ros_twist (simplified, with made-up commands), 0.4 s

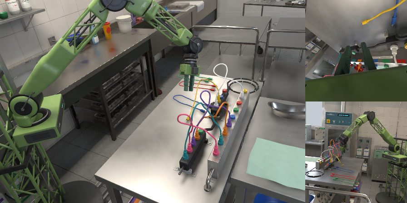R 887 -139 176, -28 -40 -87, 83 35 -43, 28. Base. Camera 510 -1183 829, 14 84 -53, 96 -24 -12

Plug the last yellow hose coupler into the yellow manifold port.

twist: {linear: {x: -0.003, y: -0.007, z: -0.143}, angular: {x: -0.15, y: -0.58, z: -1.28}}
gripper: {position: 0.028}
cmd_vel: {linear: {x: 0.000, y: 0.000}, angular: {z: 0.000}}
